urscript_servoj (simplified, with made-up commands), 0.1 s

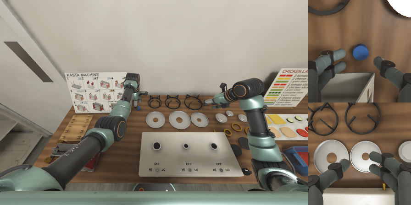R joints 18 35 117 42 -105 110, 528 -330 191, 40 10 -91, 0 -99 -11, 31, tips 0 -25 145, 12 23 146, -12 23 146. L joints 50 -12 47 -7 -97 4, 644 124 56, -1 0 -100, -100 6 1, 45, tips 0 32 146, 12 -31 147, -12 -31 147. Torso joints 772. Base. Head 0 49. Camera 132 -1 671, 65 0 -76, 0 -100 0
right: servoj([0.3188, 0.6031, 2.0506, 0.7259, -1.8342, 1.9207])
right: rq_move(192)
right: set_thumb([0.000, -0.025, 0.145])
right: set_index([0.012, 0.023, 0.146])
right: set_middle([-0.012, 0.023, 0.146])
left: servoj([0.8667, -0.2036, 0.8220, -0.1305, -1.7001, 0.0748])
left: rq_move(164)
left: set_thumb([0.000, 0.032, 0.146])
left: set_index([0.012, -0.031, 0.147])
left: set_middle([-0.012, -0.031, 0.147])
set_torso([0.772])
set_base([0.000, 0.000, 0.0000])
set_head([0.0010, 0.8555])

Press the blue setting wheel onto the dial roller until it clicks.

left: servoj([0.8459, -0.2055, 0.8415, -0.1369, -1.6914, 0.0466])
left: rq_move(163)
set_head([0.0024, 0.8550])
